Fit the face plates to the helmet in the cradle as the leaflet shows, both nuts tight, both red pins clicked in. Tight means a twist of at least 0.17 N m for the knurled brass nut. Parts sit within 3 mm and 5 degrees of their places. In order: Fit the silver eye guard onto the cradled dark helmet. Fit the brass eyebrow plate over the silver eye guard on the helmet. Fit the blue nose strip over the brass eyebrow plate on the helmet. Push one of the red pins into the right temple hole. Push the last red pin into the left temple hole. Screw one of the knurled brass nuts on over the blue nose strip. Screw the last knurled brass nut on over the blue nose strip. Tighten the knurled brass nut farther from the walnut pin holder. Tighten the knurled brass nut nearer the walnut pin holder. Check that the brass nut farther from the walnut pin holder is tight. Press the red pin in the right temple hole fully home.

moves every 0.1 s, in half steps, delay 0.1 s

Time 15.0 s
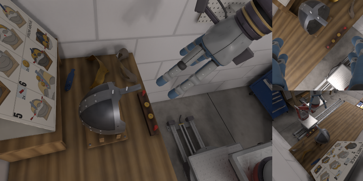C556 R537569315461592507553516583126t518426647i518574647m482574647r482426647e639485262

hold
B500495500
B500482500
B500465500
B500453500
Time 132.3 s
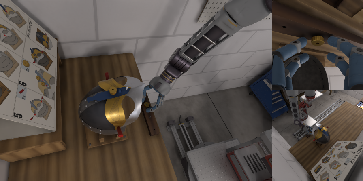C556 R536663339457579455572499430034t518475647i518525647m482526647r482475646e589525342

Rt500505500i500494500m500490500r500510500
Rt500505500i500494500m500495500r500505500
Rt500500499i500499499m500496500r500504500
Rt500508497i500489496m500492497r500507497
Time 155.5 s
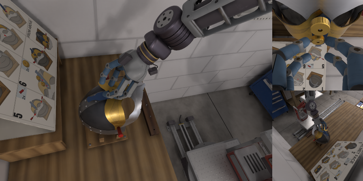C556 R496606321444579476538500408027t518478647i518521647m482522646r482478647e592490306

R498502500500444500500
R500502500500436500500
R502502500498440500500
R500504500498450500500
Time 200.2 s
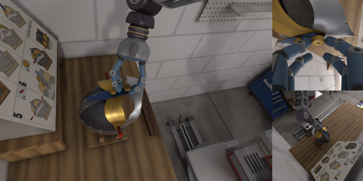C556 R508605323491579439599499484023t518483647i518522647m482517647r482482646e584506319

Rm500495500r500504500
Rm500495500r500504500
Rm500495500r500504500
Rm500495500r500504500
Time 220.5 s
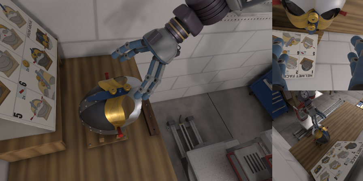C556 R509589323442575469546500411126t518426647i518573646m482574647r482427647e606478305

R500496500502498500500t500506500i500498500m500498500r500502500
R494474499511490505500t500511500i500494500m500494500r500506500
R486450500523482509500t500512500i500491500m500492500r500508500
R479426506539472513500t500510500i500490500m500491500r500509500
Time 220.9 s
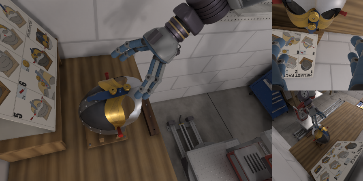C556 R509586323441576471550506414118t518434647i518569647m482570647r482431647e608476303

R476420517550462516500t500507500i500490500m500490500r500510500
R478434536558456519500t500505500i500490500m500490500r500511500
R479466554562456522500t500504500i500489500m500489500r500511500
R484506567562456522500t500505500i500489500m500489500r500511500
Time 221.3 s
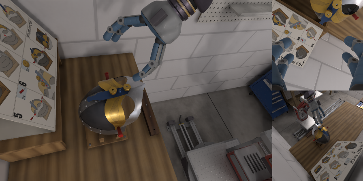C556 R504572328439577482568540439096t518444647i518556647m482557647r482444647e612473300

R487536573558456521500t500506500i500489499m500489500r500511500
R488564569552462518500t500507500i500489494m500489496r500511495
R491576559548466516500t500507500i500489489m500489491r500511490
R492588549543470513500t500508497i500489486m500489487r500511486
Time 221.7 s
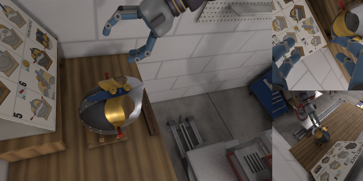C556 R501580342432572493572566481073t518451647i518541643m482542645r482458644e607479307

R491596541539472513500t500508494i500490490m500490488r500510489
R490596531535476512500t500508491i500490495m500491493r500509494
R491590523531478510500t500509488i500490498m500491496r500510497
R492580515525482509500t500509490i500494500m500491499r500506499
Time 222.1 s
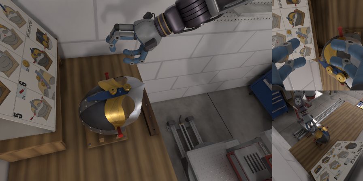C556 R499599350426568497567573513049t518463639i518528631m482529632r482471631e598489316

R491576509521484509500t500509494i500495500m500494500r500506500
R493572507519486506500t500507498m500496500r500504500
R493568505519488506500t500506500
R493564505517488506500t500505500
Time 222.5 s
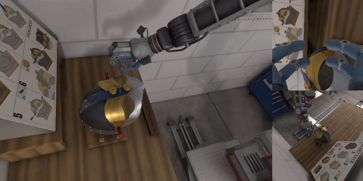C556 R497615352423564498561573531032t518473631i518521631m482522631r482478631e591499321

R494562503515488506500t500504499i500499499m500498499r500501499
R496544503512492503500t500505498i500494497m500494497r500506497
Rt500501500i500501500m500500499r500499500
Rt500500501i500501501m500502501r500498501
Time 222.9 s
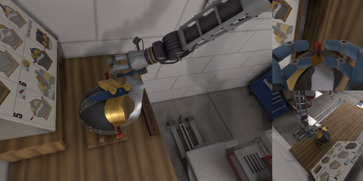C556 R496625353421562499556572542023t518479630i518518629m482518629r482482629e587506324

R500500500
hold
R492506499i500501500
R480514496
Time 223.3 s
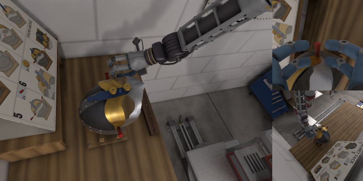C556 R496625353421562499556572542026t518479631i518520631m482521631r482479631e587506324

R474522495
R476522495
R480518498
R482514498
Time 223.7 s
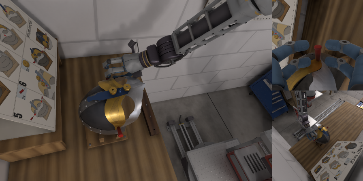C556 R491629352421562499556572542027t518479631i518521631m482521631r482479631e583511324

R484510500
R488510499
R492506499
hold
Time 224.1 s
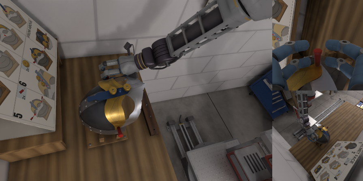C556 R488632352421562499556572542027t518479631i518521631m482521631r482479631e582513324

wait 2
Rt500503500i500498500m500498500r500502500
Rt500506500i500495500m500495500r500505500
R500498500
Rt500504500i500495500m500495500r500505500
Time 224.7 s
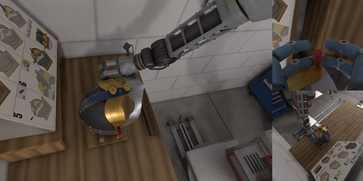C556 R488632352421562499556572542020t518483631i518518631m482518631r482482631e582513324

Ri500495500m500495500r500505500
Rt500502500i500495500m500495500r500505500
Rt500503500i500495500m500495500r500505500
Rt500504500i500495500m500500499r500505500
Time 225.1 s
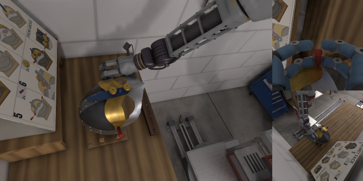C556 R488631352421562499556572542011t518486631i518513631m482514631r482487631e582513324

Rt500504499i500495500m500501499r500500499
Rt500504499i500495500
Rt500504500i500495500r500499499
Rt500504500
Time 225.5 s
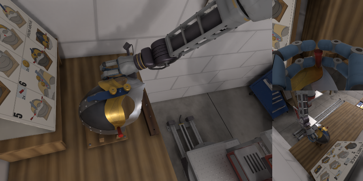C556 R488631352421562499556572542000t518491630i518507631m482515631r482487631e582513324

Rt500504500
Rt500500499i500498498m500498499r500502499
Rt500500498i500496497m500496498r500504498
Rt500501498i500495497
hold
Rr500503499
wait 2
R501502494
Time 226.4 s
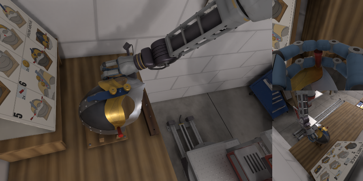C556 R488631352421562499556572542000t518492630i518505630m482514630r482488630e582513324

R503504490
R504504486
R504504486m500497499
R504506486t500503498i500495497m500496498r500504498
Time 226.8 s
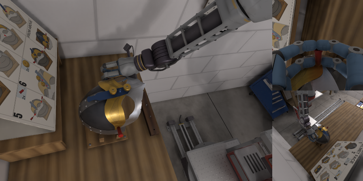C556 R488632351421562499556572542000t518492630i518505630m482514630r482488630e581513323

R506508483498500500500m500495498r500505498
R507508479
R507510477
R509510473502500500500
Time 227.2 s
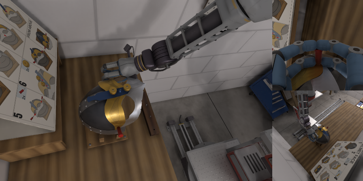C556 R489632350421562498556572541000t518492630i518505630m482514630r482489630e581513323

R510512471i500494497
R510512471
hold
hold
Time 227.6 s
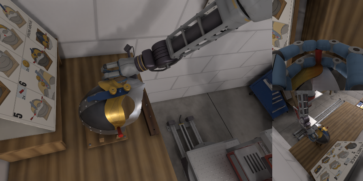C556 R489632350421562498556572540000t519492630i518505631m482514630r482489631e581513323

R510512467
R510514465
R511514463
R513516461
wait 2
R510514467
R507510473
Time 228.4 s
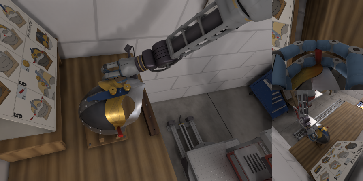C556 R489632350422562498556572540000t519492630i518505631m482513630r482488631e582513323

R505508478
R504506482
R502504486
R499502492
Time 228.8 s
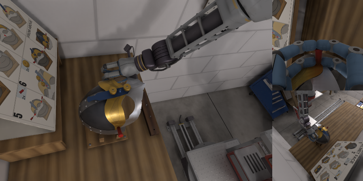C556 R489632350422562498556572540000t519492630i518505631m482514630r482489631e582513323

R498500498
R498500502
R498498502
hold
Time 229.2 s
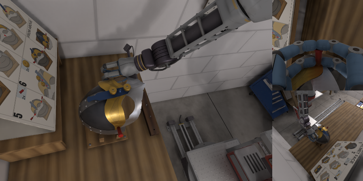C556 R489632350421562498556572541000t518492630i518504631m482513630r482489630e582513323

Rm500495498
hold
R498500502i500495497
Rt500499499i500500498m500498498r500501498
Rt500492500i500510500m500503500r500495500
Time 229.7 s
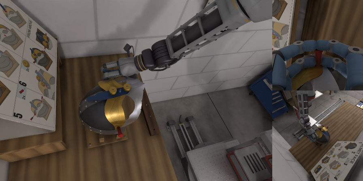C556 R489632351421562499556572541000t518492630i518504630m482513630r482489630e581513323

Rt500488502i500516501m500507501r500491501
Rt500489501i500515501m500507501r500491501
Rt500494500
hold
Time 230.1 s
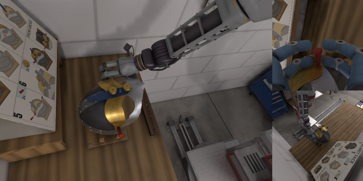C556 R488632351421562499556572541023t518480631i518519631m482520631r482480631e581513324

Ri500501500
hold
hold
hold
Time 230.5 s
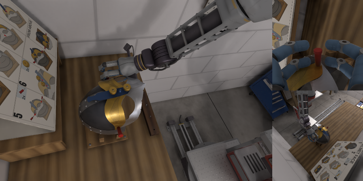C556 R488632351421562499556572542026t518479630i518521631m482521631r482479631e581513324

hold
R502498500
R514486504
R527474507
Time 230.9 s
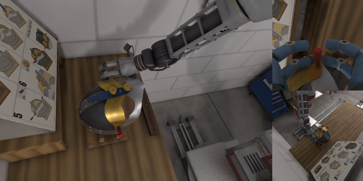C556 R489632351421562499556572542026t518479630i518521631m482521631r482479631e582512324

R537468509
R535472508
R524482505
hold
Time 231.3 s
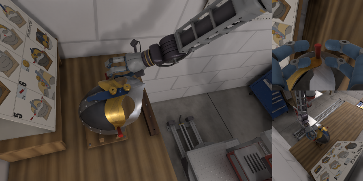C556 R496625353421561499556572541026t518479630i518521631m482521631r482479631e587506324

hold
hold
R511476505t500499500i500502500m500501500r500499500
R523452511t500495500i500505500m500505500r500495500
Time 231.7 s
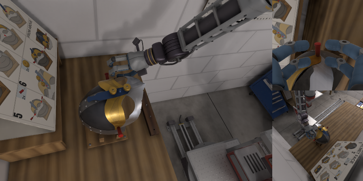C556 R496625353421562499556572542026t518479630i518521631m482521631r482479631e588505324

R533434514t500492501i500508500m500508500r500492500
R533436514t500490501i500510501m500511501r500490501
R533436514t500489506i500511506m500511506r500489506
R529444512t500491507i500510507m500510507r500490507
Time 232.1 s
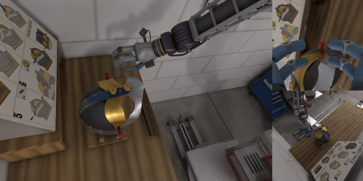C556 R503612355421561499556572542045t518469632i518530632m482530632r482470632e597495322

R519466506i500506506m500506506
hold
Rr500500501
hold
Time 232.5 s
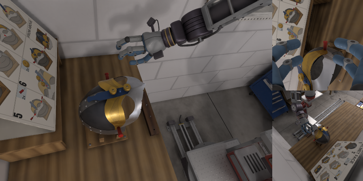C556 R506606357421562499556572541060t518462638i518538639m482538639r482461638e600491321

hold
hold
hold
hold
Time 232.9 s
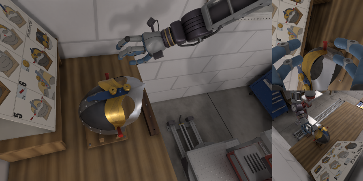C556 R506606357421562499556572542060t518462638i518538639m482538639r482462639e600491321

hold
hold
hold
hold
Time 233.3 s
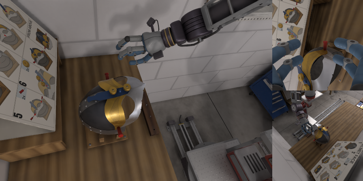C556 R506606357421562499556572542060t518462638i518538639m482538639r482462639e600491321

hold
hold
hold
hold
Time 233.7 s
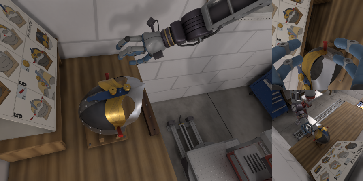C556 R506606357421562499556572542060t518462638i518538639m482538639r482462639e600491321

done
